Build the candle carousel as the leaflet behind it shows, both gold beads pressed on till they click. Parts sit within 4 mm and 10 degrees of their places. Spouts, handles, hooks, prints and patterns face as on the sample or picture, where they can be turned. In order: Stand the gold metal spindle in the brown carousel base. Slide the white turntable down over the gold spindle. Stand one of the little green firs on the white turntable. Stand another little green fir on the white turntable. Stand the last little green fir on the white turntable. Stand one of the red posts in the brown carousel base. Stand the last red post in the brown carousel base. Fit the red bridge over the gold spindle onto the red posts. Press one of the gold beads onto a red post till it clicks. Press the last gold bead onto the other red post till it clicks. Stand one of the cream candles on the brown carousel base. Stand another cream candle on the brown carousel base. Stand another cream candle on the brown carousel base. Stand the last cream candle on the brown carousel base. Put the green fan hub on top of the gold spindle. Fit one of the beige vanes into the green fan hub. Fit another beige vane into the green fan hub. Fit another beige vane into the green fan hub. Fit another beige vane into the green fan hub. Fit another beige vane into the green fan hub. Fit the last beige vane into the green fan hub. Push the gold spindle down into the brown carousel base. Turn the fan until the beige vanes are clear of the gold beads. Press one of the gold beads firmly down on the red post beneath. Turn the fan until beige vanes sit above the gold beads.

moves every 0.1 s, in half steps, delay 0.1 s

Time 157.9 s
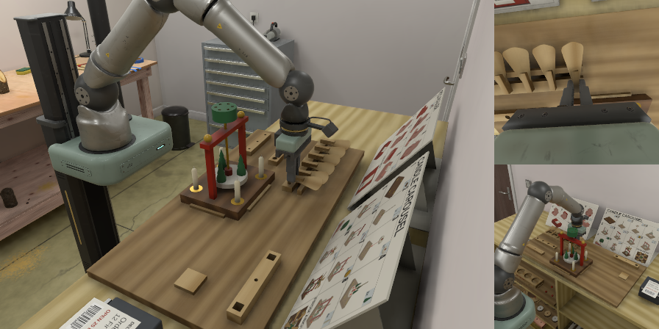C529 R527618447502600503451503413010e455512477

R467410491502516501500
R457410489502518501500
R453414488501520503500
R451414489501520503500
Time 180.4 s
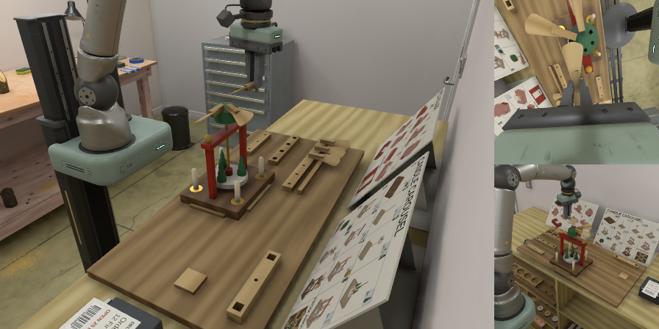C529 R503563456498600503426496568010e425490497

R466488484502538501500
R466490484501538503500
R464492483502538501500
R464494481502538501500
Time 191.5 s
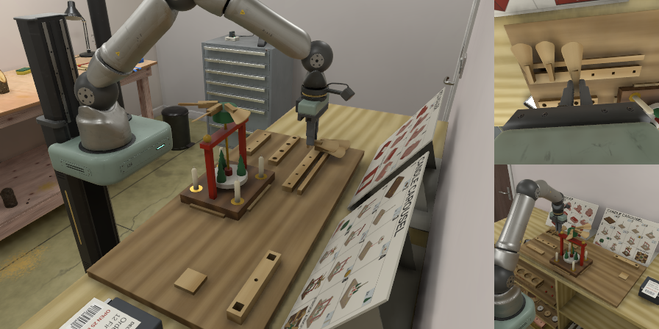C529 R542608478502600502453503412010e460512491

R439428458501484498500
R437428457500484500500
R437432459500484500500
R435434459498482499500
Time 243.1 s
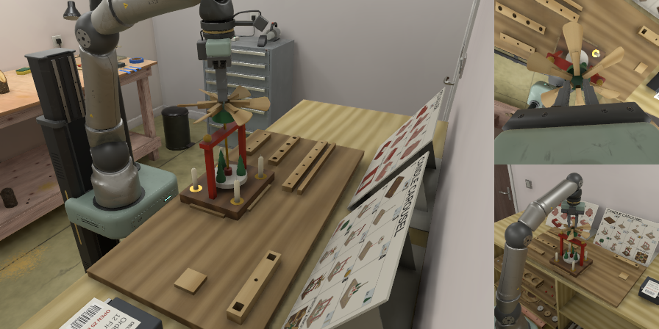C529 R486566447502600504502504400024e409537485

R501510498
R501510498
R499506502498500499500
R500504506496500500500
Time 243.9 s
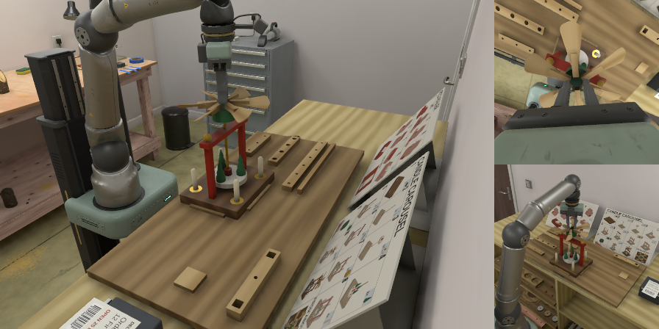C529 R486568448502600502501502400024e408537487

hold
hold
R502510501501500503500
R504506501499500504500
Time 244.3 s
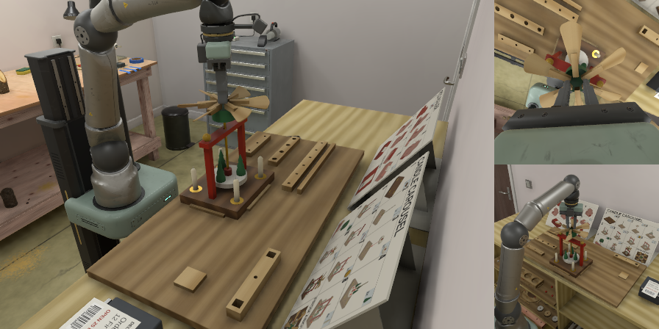C529 R486568448503600501501501400024e408536488

R506504502
R507500505499500502500
hold
hold
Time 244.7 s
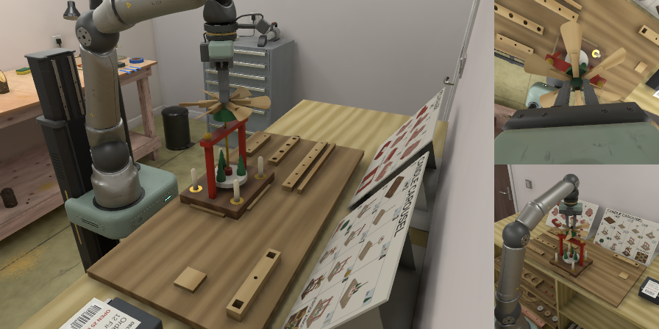C529 R487568449501600500501500400024e409537487

hold
hold
R501504498502506501500
R499504497502514501500
R500504496503524499500
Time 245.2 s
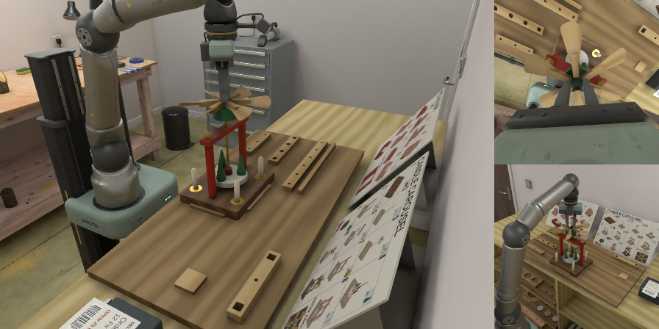C529 R487568449501600500500500400024e409537487

R498502495503532499500
R499502493504536500500
R498502495504536500500
R498504495503536499500
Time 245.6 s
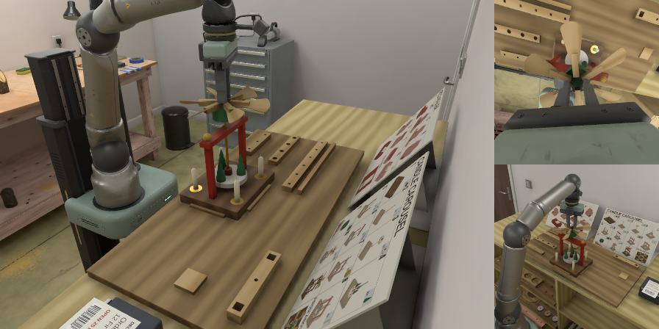C529 R486568448501600502478502403024e409537486

R499504497502534501500
R502502501501528503500
R502502501500520500500
R500500500500510500500
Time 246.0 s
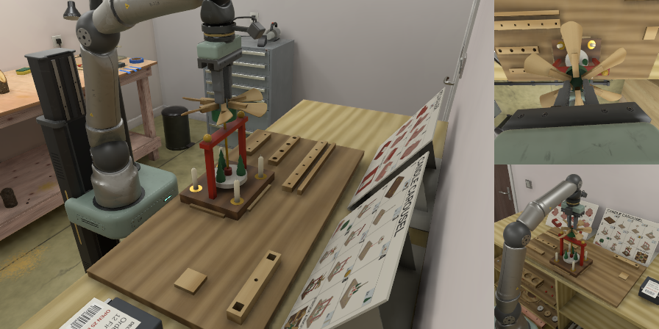C529 R486568447502600503457504410024e410537486

R500494500
R501484498
R498476499e501504487
hold
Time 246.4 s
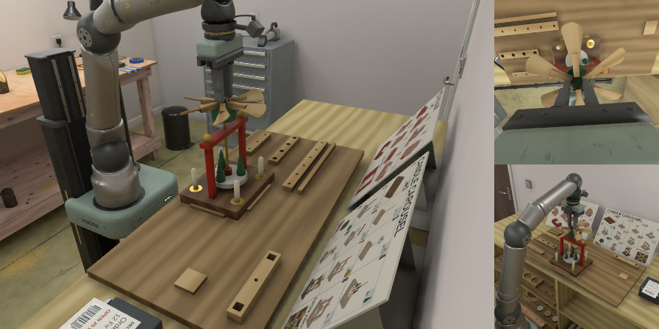C529 R486566447502600503451504413024e410537486

R498496499
hold
hold
R492500484500500500475
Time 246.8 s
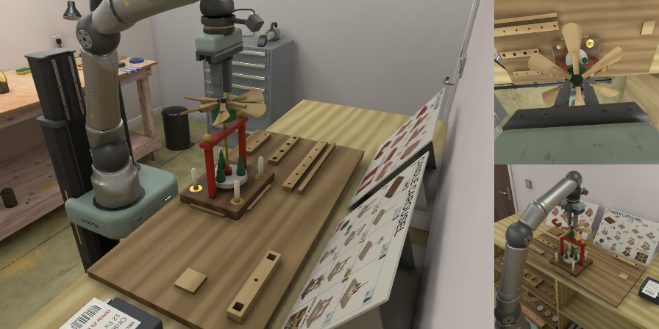C529 R486564447502600503451503413024e410537485

R482498465
R472498448
R469502444
R470514447
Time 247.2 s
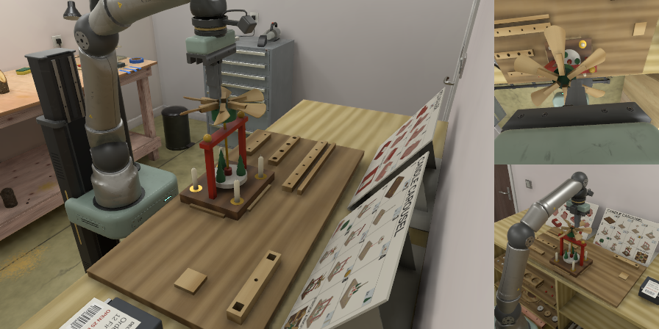C529 R481564439502600503451504413000e409538483

R475528455
R486546477
R496560494
R500558500
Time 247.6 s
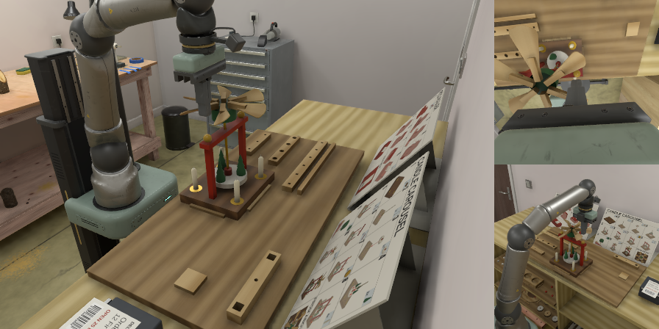C529 R477572431502600503451504413000e407538482

R502544501
R501524503
hold
hold
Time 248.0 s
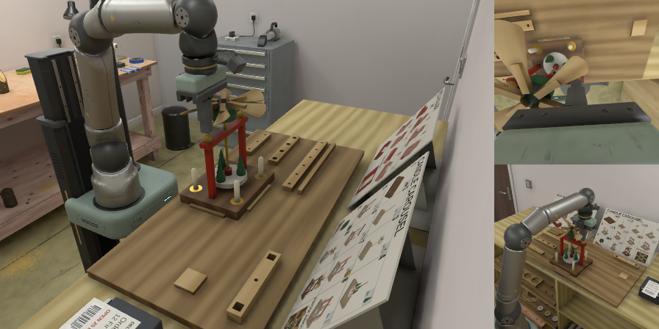C529 R477580431501600503451503413000e406537484

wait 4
R500502500
R500508500498500499500
R502510501
R501508503
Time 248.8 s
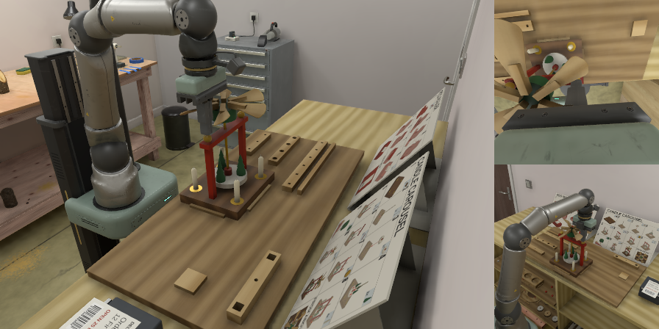C529 R477581431502600502451503413000e406537485

R503508503
R501510503
R501516503
R499520502
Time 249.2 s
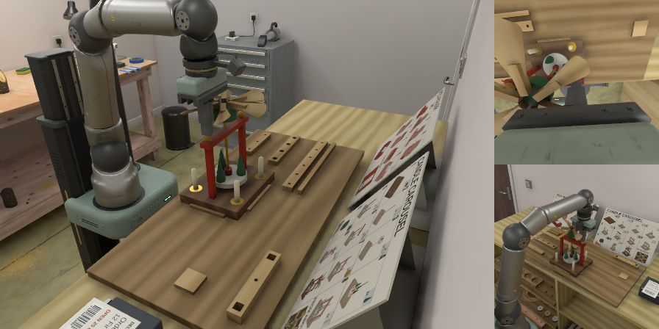C529 R478582432502600502451503413000e406536485

R499522502500500500500
R499526504498500499500
R496528505498500499500
R499534502
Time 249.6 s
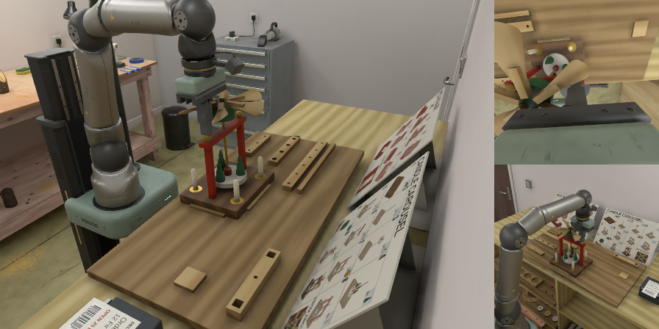C529 R477582433504600500451502413000e405536487

R501538498
R501540498
hold
hold
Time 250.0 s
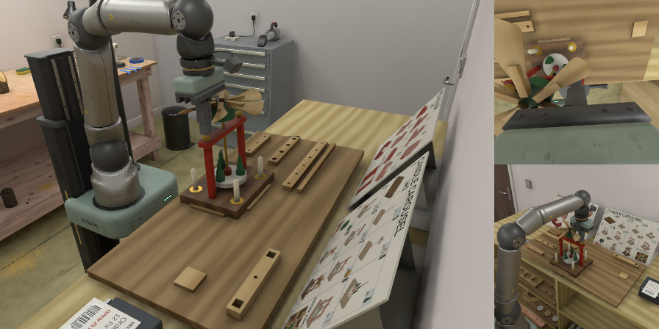C529 R477582433504600499451501413000e404536489

R501532496
R504526495505500504500
R505520493505500504500
R506514491505500504500
R505508493505500504500
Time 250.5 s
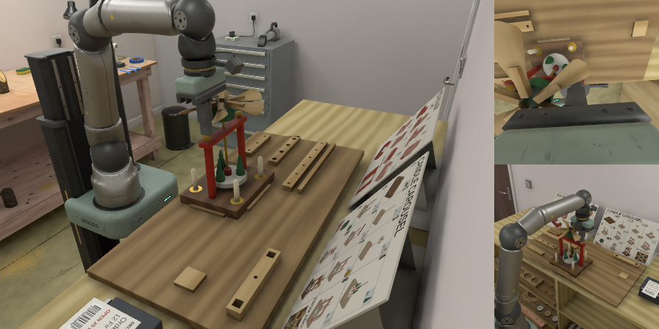C529 R477582433503600500451502413000e405536487

R501502496
R500496500
R500492500
R500492500
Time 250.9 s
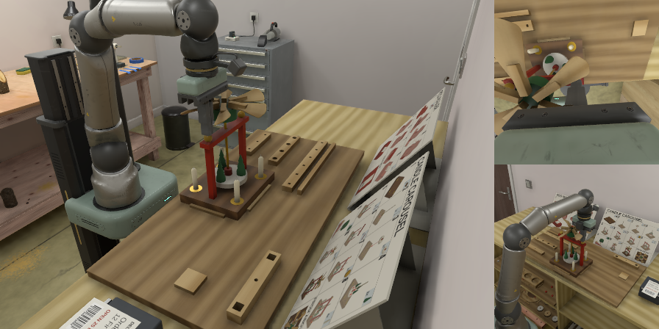C529 R478581432501600502451503413000e406537485

hold
hold
hold
R501500498500500500524
R503502499
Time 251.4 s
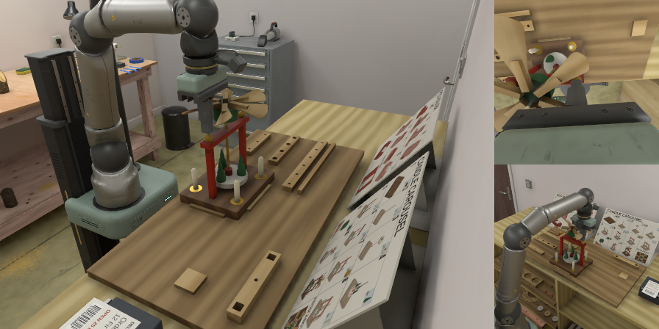C529 R478580432501600502451503413000e406537485

R503506499
R500512500
R500520500
R500524500
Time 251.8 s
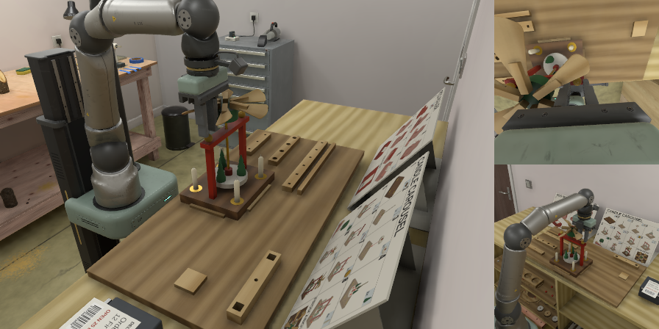C529 R478581432501600502451503413024e406537485

R500518500
hold
hold
R500500500500500500476
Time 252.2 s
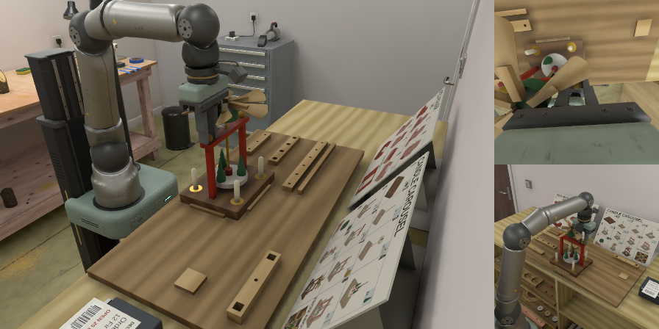C529 R478585432501600502451503413024e406537485

hold
hold
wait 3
R500496500
R500492500
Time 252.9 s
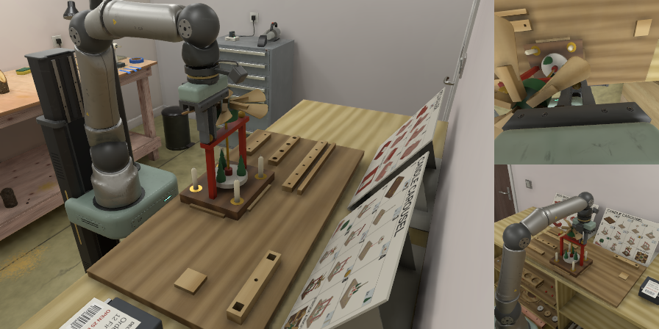C529 R478585432501600502451503413016e406537485

hold
hold
hold
hold
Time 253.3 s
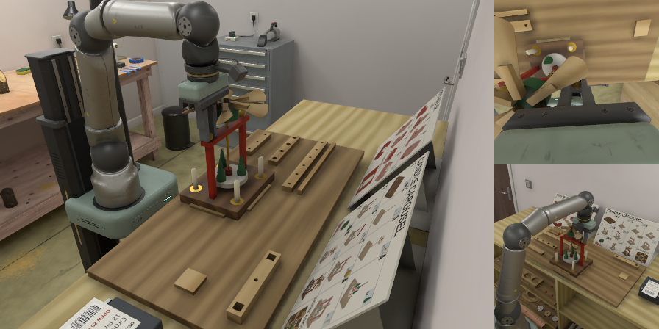C529 R478584432501600502451503413016e406537485

R500502500
R499504502
R499506504
R497508501
R500512500
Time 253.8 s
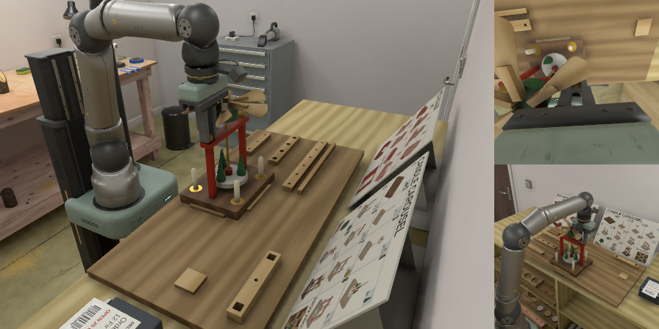C529 R478585432501600502451503413016e406537486

R500514500
hold
hold
hold
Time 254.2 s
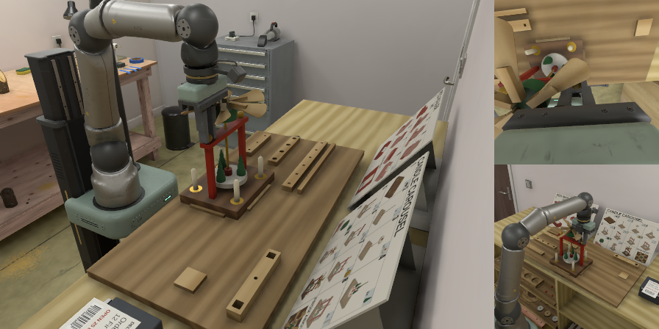C529 R478585432502600502451503413016e406536486

hold
R503506499
R503500499500500500510
R500500500500500500506
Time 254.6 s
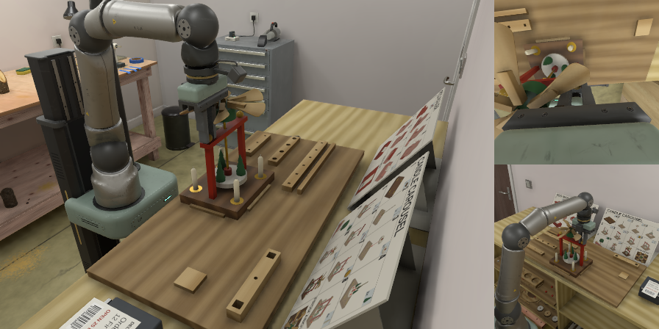C529 R478585432502600502451503413018e406536486

hold
hold
hold
hold
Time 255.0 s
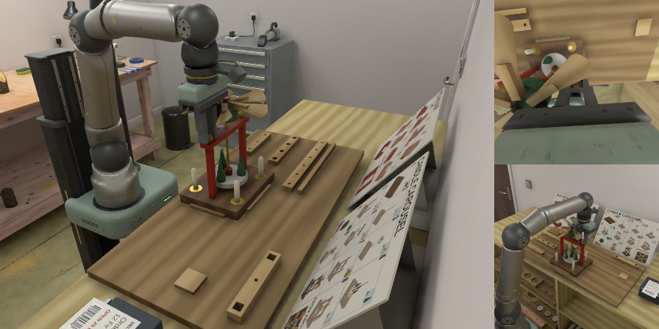C529 R478585432502600502451503413022e406536486

hold
hold
hold
R500494500
R500488500500500500495
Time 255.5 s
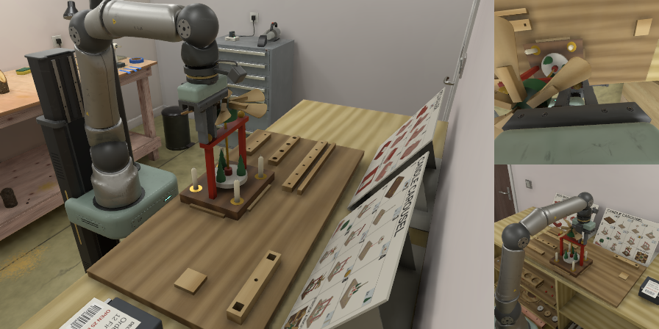C529 R478585432502600502451503413022e406536486

R500482500
R500478500500500500487
R500464500
R499448497
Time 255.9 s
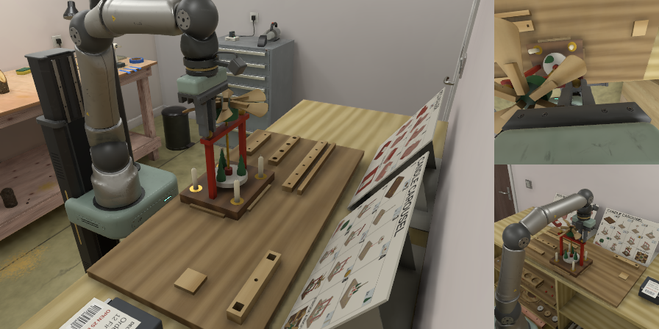C529 R478580432502600502451503413016e406537486

R502432501
R505428509
R517446533
R522474541
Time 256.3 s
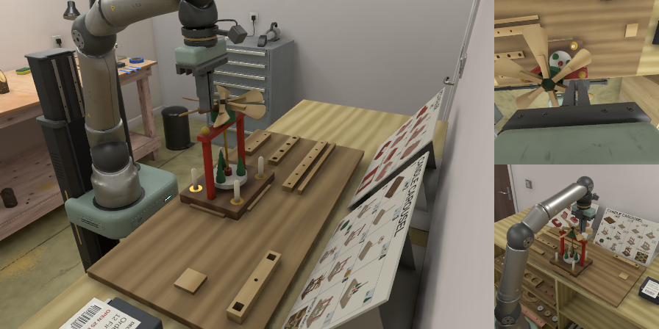C529 R478566434502600502451503413004e408538483

R514492525
hold
hold
hold
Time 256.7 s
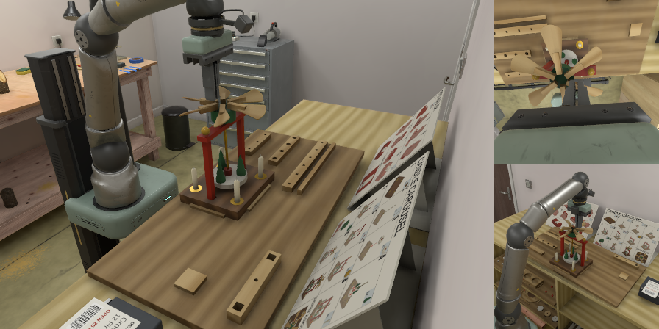C529 R481564438502600502451502413004e409538483

R494500489500500500519
R486502475
R481508467
R482516465
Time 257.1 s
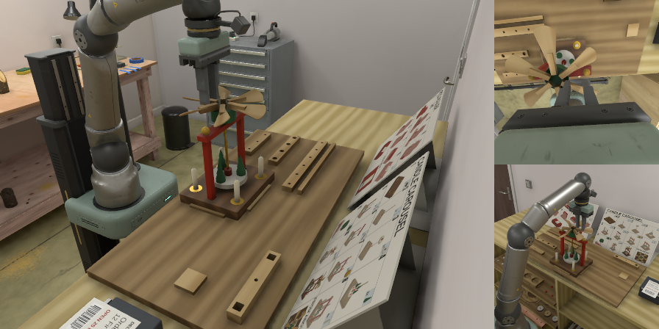C529 R479564435502600502451503413023e409538483

R486530475
R494544489502500501500
R498548499
R500548500
